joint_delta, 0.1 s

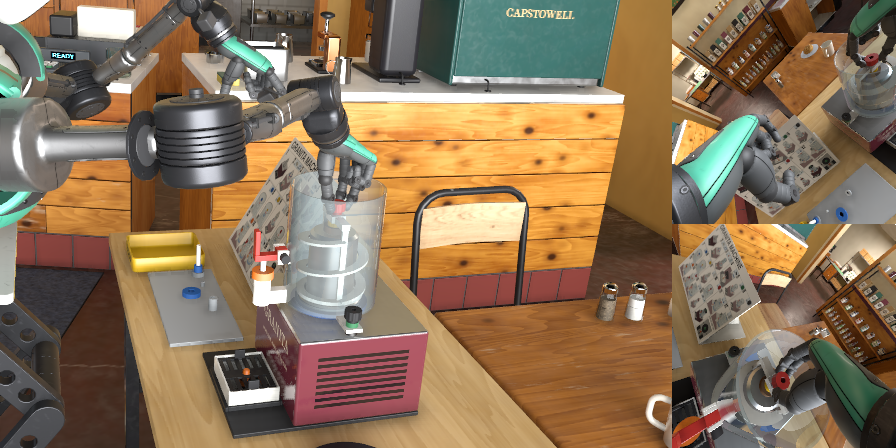R joints 104 35 -98 92 -96 53 -155, 560 -36 338, 1 0 -100, 80 59 0, 19, tips 14 29 124, 24 64 126, 6 63 125, -10 43 56, -22 42 51. L joints 56 54 -24 116 63 -98 28, 478 246 421, -1 0 -100, -98 18 1, 29, tips 16 -16 107, 16 -78 108, 6 -44 74, -10 -40 66, -22 -39 60. Torso joints 333. Base. Camera 117 -1238 790, 32 88 -36, 95 -32 8

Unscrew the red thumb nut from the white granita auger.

R493502505495519495464501t500500500i500501500m500501500r500499501l501499501 L499501501501501500500501t500500500i500500500m500500500r500500500l500500500 B500500500
